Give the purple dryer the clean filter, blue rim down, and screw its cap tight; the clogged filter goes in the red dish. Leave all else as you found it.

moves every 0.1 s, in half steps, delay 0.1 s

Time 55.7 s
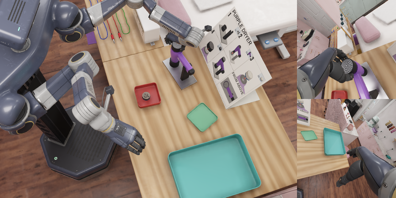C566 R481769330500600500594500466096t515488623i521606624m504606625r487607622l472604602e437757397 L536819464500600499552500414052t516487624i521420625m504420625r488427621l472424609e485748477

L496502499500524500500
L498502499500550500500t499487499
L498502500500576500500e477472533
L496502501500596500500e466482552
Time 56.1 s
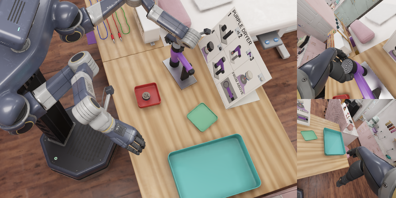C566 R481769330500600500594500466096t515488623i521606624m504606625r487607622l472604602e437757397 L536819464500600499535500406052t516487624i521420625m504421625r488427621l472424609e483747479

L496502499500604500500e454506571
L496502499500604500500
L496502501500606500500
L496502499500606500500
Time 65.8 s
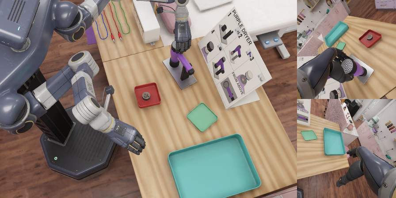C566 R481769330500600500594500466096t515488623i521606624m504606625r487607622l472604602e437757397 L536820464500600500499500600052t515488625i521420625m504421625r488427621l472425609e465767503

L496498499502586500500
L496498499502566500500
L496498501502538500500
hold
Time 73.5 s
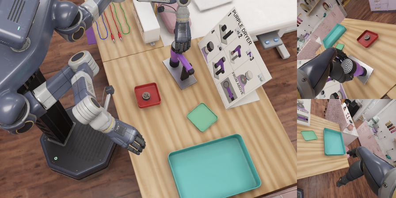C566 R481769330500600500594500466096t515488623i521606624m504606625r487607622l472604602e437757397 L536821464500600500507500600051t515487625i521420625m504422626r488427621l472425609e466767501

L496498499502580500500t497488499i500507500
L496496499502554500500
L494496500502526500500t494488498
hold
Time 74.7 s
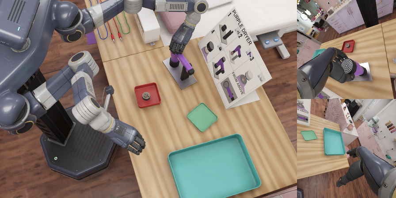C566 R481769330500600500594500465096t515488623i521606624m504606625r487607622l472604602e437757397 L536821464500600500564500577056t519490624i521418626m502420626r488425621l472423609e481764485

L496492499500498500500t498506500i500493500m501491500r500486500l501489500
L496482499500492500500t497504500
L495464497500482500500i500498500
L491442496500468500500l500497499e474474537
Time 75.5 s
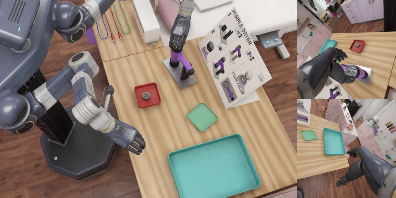C566 R481769330500600500594500466096t515488623i521606624m504606625r487607622l472604602e437757397 L531806463500600501528499596070t516496624i521411626m503410626r488410621l473409609e470759499

L448468490498444500500e415486556
Re500502500 L463478491498460499500e439490536
L478488493500476500500
L491492498500488500500
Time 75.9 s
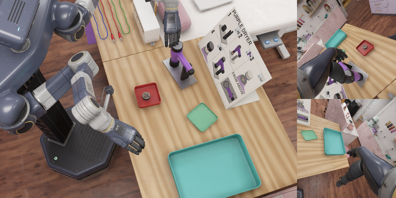C566 R480768330500600500594500465096t515488623i521606624m504606625r487607622l472604602e437758397 L522800461500600501492499600070t516496624i521411626m503410626r488410621l473409609e452757511

hold
hold
hold
hold
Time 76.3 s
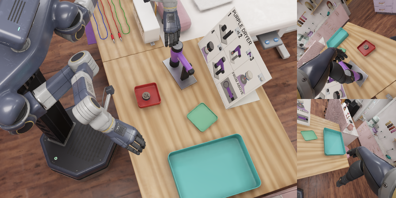C566 R481769330500600500594500466096t515488623i521606624m504606625r487607622l472604602e437757397 L521800461500600501489499599070t516496624i521411626m503410626r488410621l473409609e450756512

hold
hold
hold
hold
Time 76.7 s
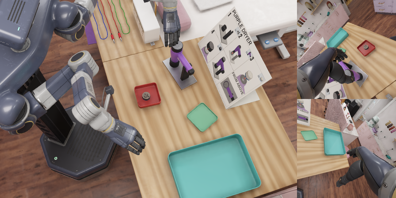C566 R481769330500600500594500466096t515488623i521606624m504606625r487607622l472604602e437757397 L521800461500600501489499599070t516496624i521411626m503410626r488410621l473409609e450756512

hold
hold
hold
hold
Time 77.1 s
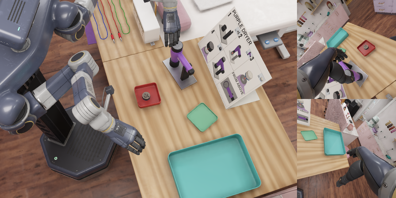C566 R481769330500600500594500466096t515488623i521606624m504606625r487607622l472604602e437757397 L521800461500600501489499599070t516496624i521411626m503410626r488410621l473409609e450756512

done
